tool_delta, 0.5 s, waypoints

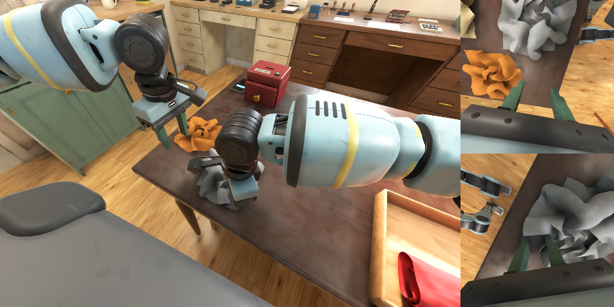R 16 403 198, -1 100 0, -27 0 96, 32. L -137 305 308, 0 100 0, -54 -1 -84, 50. Base. Head 25 50. Camera 423, 0 77 64, 100 0 0

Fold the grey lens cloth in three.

R500501511500500500498 L500500500 B500500500
